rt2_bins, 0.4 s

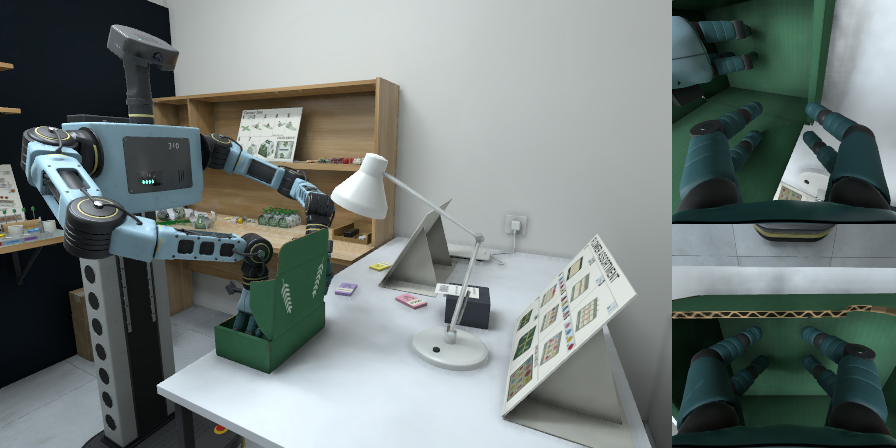R 470 -39 762, 0 -1 -100, -3 100 -1, 40, tips 19 -30 131, 19 25 130, -19 29 130, -19 -25 130. L 536 95 857, 16 -42 -89, 5 91 -42, 44, tips 19 30 131, 19 -30 131, -19 -34 132, -19 30 131. Base. Camera 1018 -640 1212, -48 85 -21, 87 49 1

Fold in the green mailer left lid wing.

0 128 128 128 128 128 128 161 128 128 128 128 128 128 128 128 128 128 128 128 87 135 131 128 128 128 154 128 128 128 128 128 128 128 130 128 128 128 128 128 128 128
